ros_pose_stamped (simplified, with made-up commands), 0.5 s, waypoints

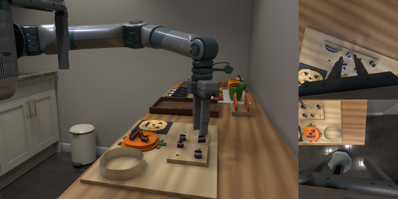R 507 -128 303, 0 0 -100, 0 -100 0, 128. L 767 268 70, 0 0 -100, 61 -79 0, 42. Base. Camera 935 -532 352, -39 89 -22, 92 40 -1
right_pose: {position: {x: 0.5070, y: -0.1278, z: 0.3027}, orientation: {x: 1.000, y: -0.001, z: -0.001, w: 0.001}}
right_gripper: {position: 0.1280}
left_pose: {position: {x: 0.7673, y: 0.2684, z: 0.0705}, orientation: {x: -0.947, y: -0.323, z: 0.002, w: 0.000}}
left_gripper: {position: 0.0418}
base: {forward: 0.0000, left: 0.0000, turn_left: 0.000}

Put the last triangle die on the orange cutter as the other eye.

right_pose: {position: {x: 0.5069, y: -0.1279, z: 0.3028}, orientation: {x: 1.000, y: -0.001, z: -0.001, w: 0.000}}
left_pose: {position: {x: 0.7682, y: 0.2693, z: 0.0411}, orientation: {x: -0.943, y: -0.333, z: 0.000, w: -0.001}}
base: {forward: -0.0001, left: 0.0001, turn_left: 0.000}
